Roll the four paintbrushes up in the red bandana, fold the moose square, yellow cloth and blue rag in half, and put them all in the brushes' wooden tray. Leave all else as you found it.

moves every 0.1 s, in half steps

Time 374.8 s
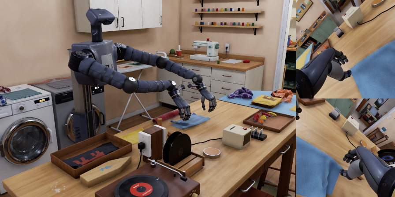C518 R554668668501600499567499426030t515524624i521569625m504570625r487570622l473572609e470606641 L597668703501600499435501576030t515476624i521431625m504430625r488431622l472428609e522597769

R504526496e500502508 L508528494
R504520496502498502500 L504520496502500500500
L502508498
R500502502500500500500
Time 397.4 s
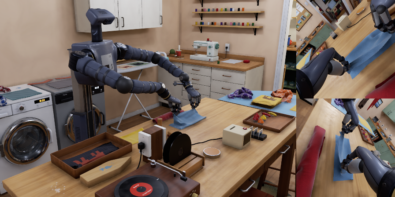C518 R541666687505600501593495535000t516541625i522548625m508551627r487547622l472549609e465598618 L576666719505600493445508583000t514459625i522454624m509448627r488453622l472451610e513592798

R525476475502500502500e510470497 L525476473500496500500
R525480473500500504500e508474498 L528482471500496500500
R530484472e504486500 L528484469500494502500
R528488471500498502500e506488502 L528488469502494502500
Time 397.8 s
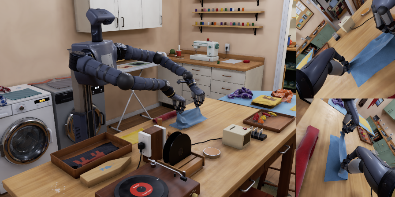C518 R547661681503600501594497535000t516541625i522548625m508551627r487547622l472549609e467594618 L582662712505600493442508581000t514459625i522454624m509448627r488453622l472451610e516592792

R526490471500496502500 L526490469502494500500
R523492473500496502500 L524492471502494500500
R521496479 L521496475
R517498483498498502500 L517496479502498500500
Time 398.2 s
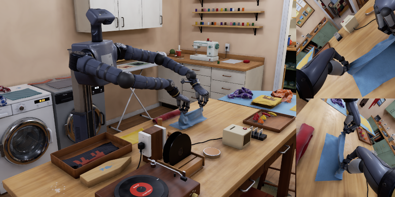C518 R552659675501600501593499538000t516541625i522548625m508551627r487547622l472549609e467592618 L588660706504600495439506579000t514459625i522454624m509448627r488453622l472451610e520592784

R513498487 L513498487502496500500e509494478
R509498490 L511500491e507496482
Le502498492
hold
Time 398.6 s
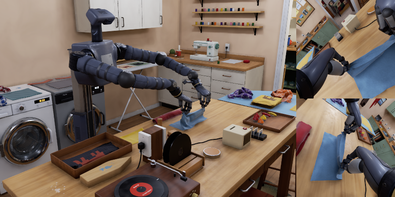C518 R554659673500600500592500538000t516541625i522548625m508551627r487547622l472549609e468592619 L590660704504600496438506578000t514459625i522454624m509448627r488453622l472451610e521592780

R500500500
hold
hold
hold
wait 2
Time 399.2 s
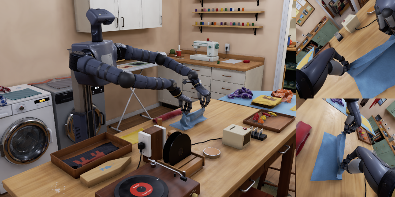C518 R554659673500600500592500538000t516541625i522548625m508551627r487547622l472549609e468592619 L590660704504600496438506578000t514459625i522454624m509448627r488453622l472451610e521592781

R502496498500498500500 L504492498
R506492494 L508484492500500502500
R511488491500496500500 L515476487502500502500
R515486487500496500500 L519476481
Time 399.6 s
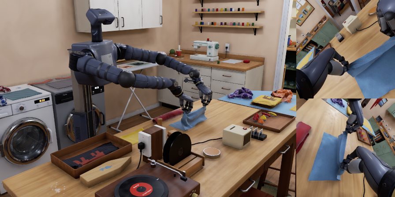C518 R556658672500600500591500540000t516541625i522548625m508551627r487547622l472549609e468591619 L593656702503600496438505578000t514459625i522454624m509448627r488453622l472451610e522591778

R519490485500496500500 L527486475504500502500
R521498485500496500500 L529500476504500502500
R517508491500496500500 L521516483504500502500
R508512502500494500500 L510524497
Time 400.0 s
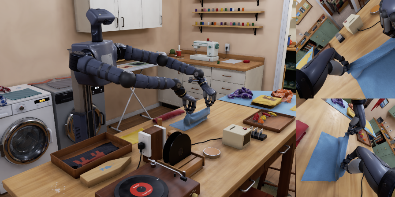C518 R560658669500600500590500543000t516541625i522548625m508551627r487547622l472549609e469592622 L598658698501600499438501578000t514459625i522454624m509448627r488453622l472451610e524592768

R491510516 L493518516498500498500
R477506527500496500500 L476510531494500494500
R470506530e497496490 L468508538492500494500
R470510530500496500500e496496492 L466510536
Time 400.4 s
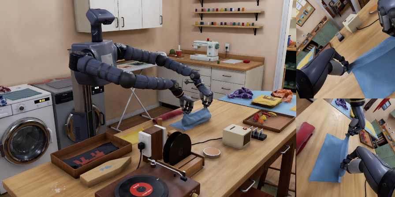C518 R555660675500600500589500546000t516541625i522548625m508551627r487547622l472549609e469593621 L593660704505600495438507578000t514459625i522454624m509448627r488453622l472451610e522593777

R472516529500496500500 L470516532496500498500
R475522527500496500500 L474522529
R475528527500496500500 L477528527498500500500
R477530527500496500500 L477530525e489502525
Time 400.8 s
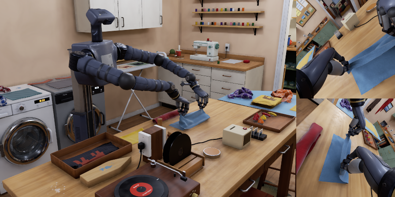C518 R549665681500600500587500549000t516541625i522548625m508551627r487547622l472549609e468594621 L587666710505600493438508578000t514459625i522454624m509448627r488453622l472451610e518594786

R479532527500494500500 L479530525
R479534523 L481532523
R481534521502496500500 L483536521
R485534517502496498500 L485534519502500502500
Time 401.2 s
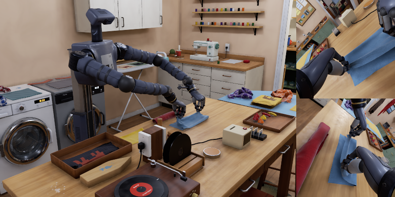C518 R545673686500600501585500552000t516541625i522548625m508551627r487547622l472549609e467599623 L583673715505600494438508578000t514459625i522454624m509448627r488453622l472451610e516596791

R489532513500496498500 L487530515
R491526512500496498500 L491526512504500502500
R494520508 L494520508
R496514504 L496514504502500502500
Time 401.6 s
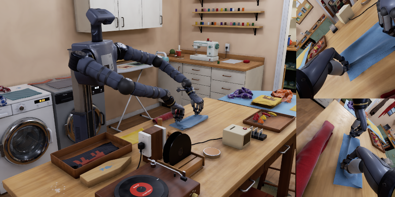C518 R543678688501600501584499554000t516541625i522548625m508551627r487547622l472549609e466603624 L581678718504600496438506578000t514459625i522454624m509448627r488453622l472451610e515598791

R496508502 L498508502
hold
R500500500
hold
R500500500500498500500
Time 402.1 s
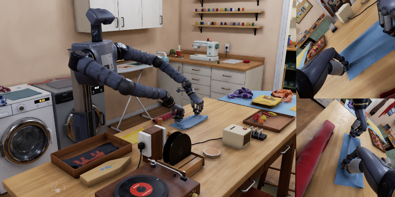C518 R543679689501600501584499554000t516541625i522548625m508551627r487547622l472549609e466603625 L581679718503600496438505578000t514459625i522454624m509448627r488453622l472451610e515598791

R496502500500496500500 L498504500
R494506500500492498500 L494506500502500500500
R492510500500490498500 L492508500
R492510500498490498500e500496496 L492508500502500502500
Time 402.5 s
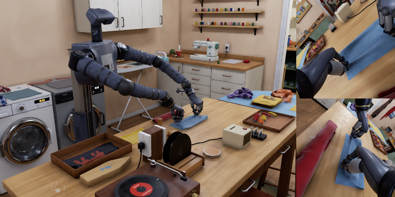C518 R542680689502600501582498557000t516541625i522548625m508551627r487547622l472549609e466604624 L580680718503600497438504578000t514459625i522454624m509448627r488453622l472451610e515598791

R492508500498490500500 L492508502
R494506500500492500500 L494506500502500502500
R496504500
hold
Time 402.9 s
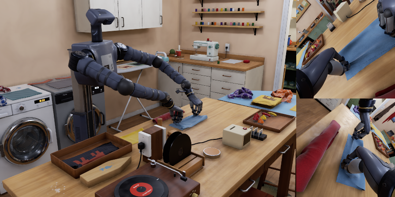C518 R541681688503600500578498562000t516541625i522548625m508551627r487547622l472549609e466604624 L579681718502600498438503578000t514459625i522454624m509448627r488453622l472451610e515599791

hold
hold
R498502498t502529486i498486493m497489494r500502500l500502501 L498506504t504472486i497512494m496512494r500499500l500499500
R496502496t500509495i500502500m496502498r500507500l498511502 L496504506t502487493i499501498m496503496r499492500l500494500
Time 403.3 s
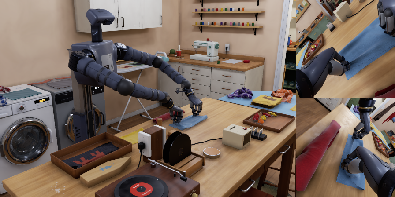C518 R541681688503600500578498562000t515541625i520549625m507551627r487549622l472550610e466604624 L579681718502600498438503578000t513458624i523454624m505448627r488452622l472450609e515599791

R494500496t500487499i501519501m498516499r499523500l499523501 L494504508t502505499i499488501m497492498r500488500l499486500
R494500496t500479500i501523500m498521499r499524500l501523499 L494504508t502513501i499486501m500488499r500486500l500486500
R496500496t500475501i500518500m499517499r501517500 L496502508t501515502i499487501m500488500r500490500l500493500
R496500496t500487500i499511499m499511499r501508499l502507499 L496500506t500509501i499489501l501495500
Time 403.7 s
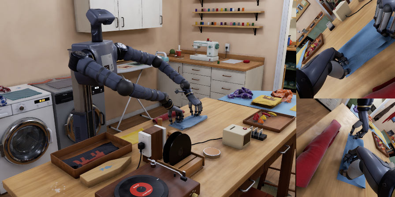C518 R539682687503600500578498562036t515520625i521571625m504571625r487573622l472575609e465604622 L577682720501600498438502578017t515470624i521439625m504436625r487437622l472437610e514599792

R494498496t500496500i500505500m500505500 L496498504t500503500i500495500m500498500r500498500
R494498496r500501500 L496498504i500498500m500501500
R494500496 L498500504t500499500
R494500496
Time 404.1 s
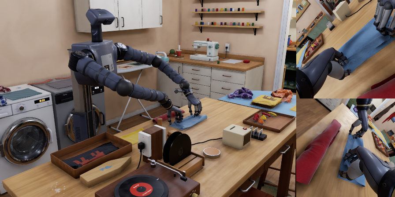C518 R538682686503600500578498562041t515519625i521574625m504575625r487575622l473576610e464604621 L577682721501600498438502578020t515471624i521436625m504435626r487436622l473434610e514598793

R494500496
R494500496 Li500501500
R494500496m500499500
R494500496
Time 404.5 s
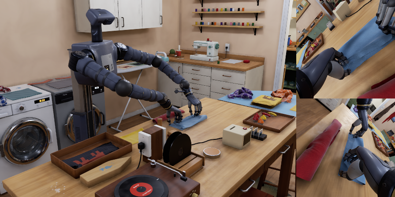C518 R537682685503600500578498562041t515519625i521574625m504575625r487575622l473576610e464604619 L577682721501600498438502578019t515470624i521436625m504436626r487436622l473434610e514598793

R494500496
R494500496 L500498500
R496494498 L500492500e504490500
R498486500 L500486500
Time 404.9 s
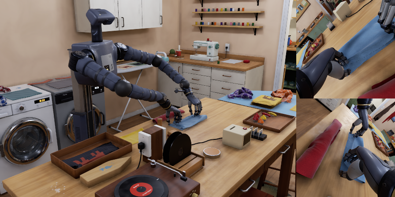C518 R536681685503600500578498562040t515519625i521574625m504574625r487575622l473576610e463603618 L577680721502600498438503578019t515470624i521437625m504436626r487436622l473434610e514598793

R500478500 L498480500
R500476500 L498476500
R500476500 L500476500
R500480500 L500480500
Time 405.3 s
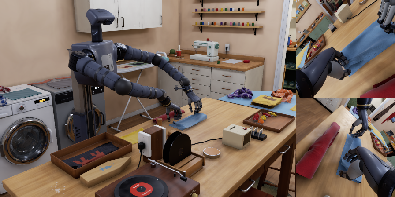C518 R536676685503600500578498562040t515519625i521574625m504574625r487575622l473576610e463601616 L577676721501600498438503578019t515470624i521437625m504436626r487436622l473434610e514595795

R500484498 L500484500
R500488498 L500488500
hold
L500498500
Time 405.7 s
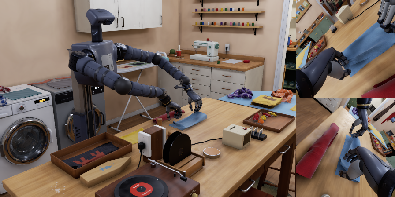C518 R536674685503600500578498562040t515519625i521574625m504574625r487575622l473576610e463600615 L577674721501600498438503578019t515470624i521437625m504436626r487436622l473434610e514594796

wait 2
L496506502t500509500i500491500m500492500r500491500l500491500
L492514506
L492520508
L492522508
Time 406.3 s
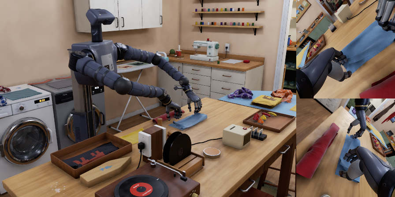C518 R536674685503600500578498562040t515519625i521574625m504574625r487575622l473576610e463600615 L576676722501600498438502578034t515478624i521429625m504429626r487428622l473426610e513595796

L492518508
L494514506
L496506504
L496502502
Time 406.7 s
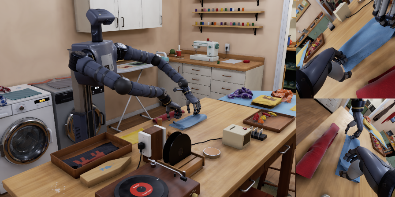C518 R536674685503600500578498562040t515519625i521574625m504574625r487575622l473576610e463600615 L574679723501600498438502578036t515479624i521428625m504428626r487427622l473425610e513596797

hold
L498498500
L500490500
L502482498500498500500
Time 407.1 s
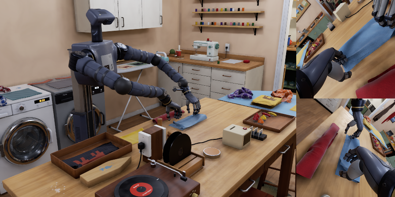C518 R536674685503600500578498562040t515519625i521574625m504574625r487575622l473576610e463600615 L574679723501600498438502578036t515479624i521428625m504428626r487427622l473425610e512596798

L504476498
L504474498502498500500
L502476498
L500484498
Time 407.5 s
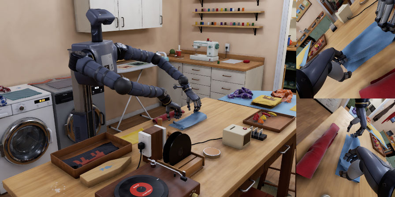C518 R536674685503600500578498562040t515519625i521574625m504574625r487575622l473576610e463600615 L575674723501600499437502577036t515479624i521428625m504428626r487427622l473425610e513594798

L500492500
hold
hold
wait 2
Li500494500
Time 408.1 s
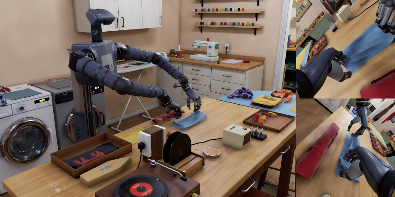C518 R536674685503600500578498562040t515519625i521574625m504574625r487575622l473576610e463600615 L575673723501600499437502577036t515479624i521428625m504428626r487427622l473425610e512593799

Li500487501
Li500487501
Li500487500
Li500490499
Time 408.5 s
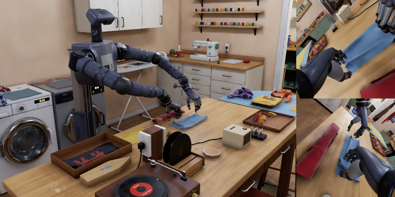C518 R536674685503600500578498562040t515519625i521574625m504574625r487575622l473576610e463600615 L575673723501600499437502577045t515479624i521411626m504428626r487427622l473425610e512593799

Li500494499
hold
hold
hold
R498486496500502500500t500492500i500508500m500509500r500508500l500509500 L488492499500498500500t500513500i500507500m500486500r500487500l500486500
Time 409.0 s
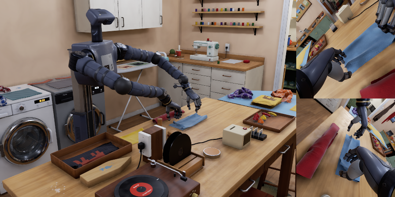C518 R536673685502600500578498562041t515519625i521575625m504574625r487575622l473577610e463600615 L574672723501600499436502577048t515480624i521407625m504427626r487426622l473424610e512593799

R495472490500504502500t500490500i500510500m500510500r500510500l500510500 L474486497t500516500i500505500m500484500r500486500l500485499
R491458481500506502500e495470476 L460480496502496502500t500513500r500487500l500490499
R485450473500510502500e492462468 L448474495502494502500
R478442459500516502500e478466455 L436474493500494500500r500498500l500499500
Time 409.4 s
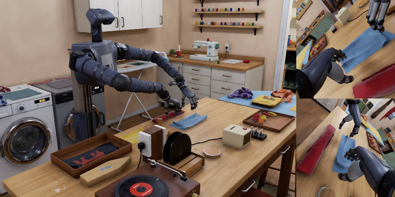C518 R534664680501600500582499557060t515509625i521584625m504584625r487584622l473587610e462594610 L565668722501600499434501575068t515495624i521412625m504412626r487411622l472410609e510591803

R469442446500520504500e465472444 L428480492502494502500l500499500
R458452434500522502500e453476437 L428488492502496502500
R452464425500524500500e443480435 L432498492500496500500
R446474421500526502500e437486438 L438504493500496500500
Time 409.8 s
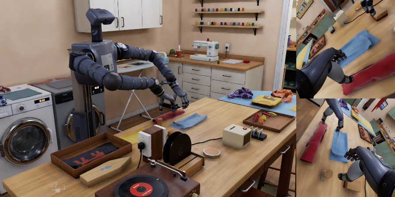C518 R524654664501600500591499541060t515509625i521584625m504584625r487585622l473587610e452589596 L549666720501600500431501572068t515495624i521412625m504412626r487411622l472410609e506590808

R444480423500526502500e433488442 L444506493
R444482423500526500500e429488446 L454506495500498502500
R444484423500524500500e427488452 L458506496
R442486423500524502500 L462506496500498500500
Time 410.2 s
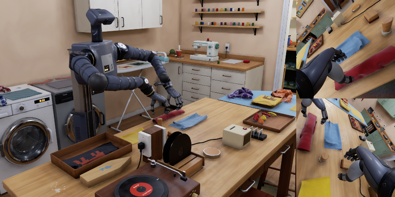C518 R512650647501600500597499522060t515509625i521584625m504584625r487585622l473587610e436586584 L539667719500600500430500571068t515495624i521412625m504412626r487411622l473410609e504592810

R440490423500524502500 L468510496
R440492423500524502500 L474510497
R438494425500524502500 L480510497
R438496425500524500500e413484477 L490510497
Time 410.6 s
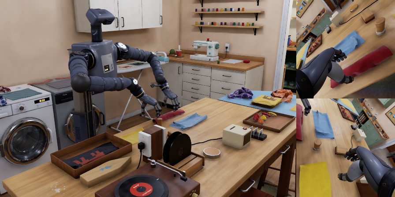C518 R498648629500600500600500503060t515509625i521584625m504584625r487585622l473587610e417585576 L534669718500600500430500571068t515495624i521412625m504412626r487411622l473410609e503594811

R438496427500524500500 L494514498
R438496427500522500500 L498516500
R436498426500522502500 L498518500
R438496429500520502500 L498520500
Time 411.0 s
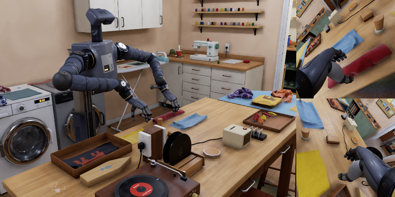C518 R486647615500600500599500488060t515509625i521584625m504584625r487585622l473587610e396581573 L534672718500600500430500571068t515495624i521412625m504412626r487411622l473410609e503595810

R441496435500520500500 L498522500
R449498443500518500500 L498520500
R455500447498514502500 L500518500
R462500456498512502500 L500516500e504502494
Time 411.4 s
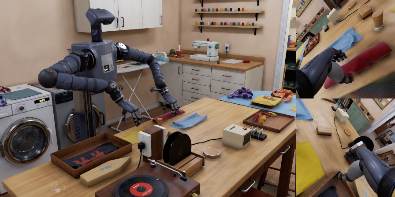C518 R473647600500600500596500474060t515509625i521584625m504584625r487585622l473587610e379578575 L533677718500600500430500571068t515495624i521412625m504412626r487411622l473410609e503598809

R470500466500510500500 L500514500500498500500
R475500475500506500500 L502510500
R481500483500504500500 L500508500
R490500491
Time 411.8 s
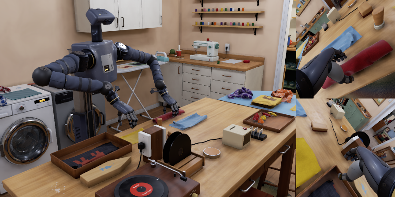C518 R468647595501600500595499469060t515509625i521584625m504584625r487585622l473587610e372576576 L533679718500600500429500570068t515495624i521412625m504412626r487411622l473410609e504598808

R498500498500502500500
hold
hold
L500506500
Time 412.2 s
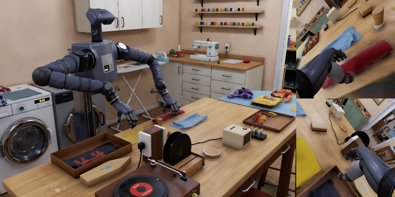C518 R469647595500600500595500468060t515509625i521584625m504584625r487585622l473587610e372576576 L533679718500600500429500570068t515495624i521412625m504412626r487411622l473410609e504598808

L500510500
L500512500
L500510500
L500506500
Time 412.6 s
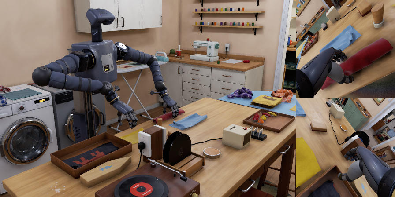C518 R468647595500600500595500468060t515509625i521584625m504584625r487585622l473587610e372576576 L533682717500600500429500571068t515495624i521412625m504412626r487411622l473410609e504600807

hold
hold
L498500502t500496500i500505500m500504500r500504500l500503500
L498500504t500495500i500506500m500505500l500504500
L498500504t500495500i500506500m500505500r500505500l500502500
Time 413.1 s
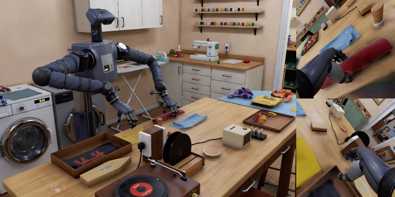C518 R468647595500600500595500468060t515509625i521584625m504584625r487585622l473587610e372576576 L533682718500600500429500570062t515492624i521416625m504415626r487414622l473415610e504600807

L498500504t500496500i500505500m500505500r500505500l499499499
L496500502t500496500i500505500m500505500r500505500l499497498
L496500502t500496500i500505500m500505500r500505500l499497498
L498500502t500496500i500505500m500506500r500505500l499492498
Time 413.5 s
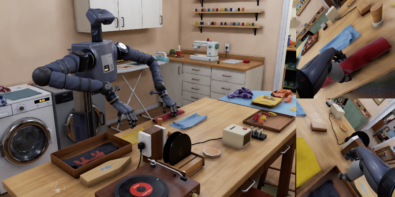C518 R468647595500600500595500468060t515509625i521584625m504584625r487585622l473587610e372576576 L532682718500600500429500570050t515487624i521422625m504421626r487420622l473418611e503600808

L498500504t500496500i500505500m500506500r500505500
Lt500496500i500505500m500506500r500505500
L498500502t500496500i500505500m500506500r500506500
L496500502t500496500i500505500m500506500r500506500
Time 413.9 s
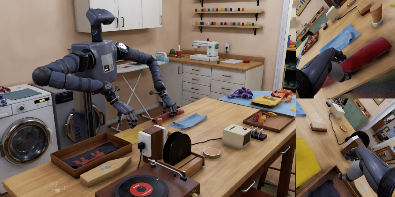C518 R468647595500600500595500468060t515509625i521584625m504584625r487585622l473587610e372576576 L532682719500600500429500570039t515482624i521429625m504429626r487427622l472410609e503599808

L496500504t500496500i500505500m500506500r500506500
Lt500496500i500505500m500506500r500506500
Lt500495500i500505500m500506499r500506500
L500500500i500506500m500507499r500506500
